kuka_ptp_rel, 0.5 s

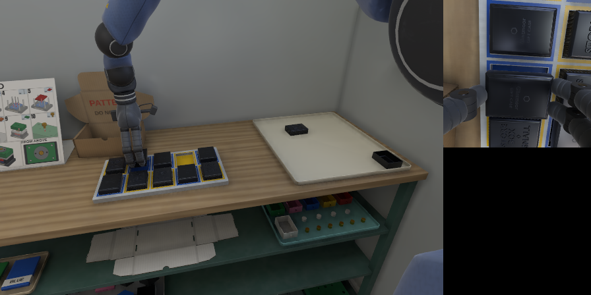R joints -16 121 -38 100 -32 21 17, 436 -873 59, -1 0 -100, 4 100 0, 72, tips 0 -46 176, 15 48 178, -15 48 178. Torso joints 735. Base. Camera 337 -80 498, -20 -85 -49, -97 24 -2

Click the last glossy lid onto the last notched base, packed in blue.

PTP_REL {A1 -1.26, A2 -1.52, A3 0.89, A4 -0.52, A5 -0.02, A6 -1.24, A7 -0.26}
GRIP(57.1)
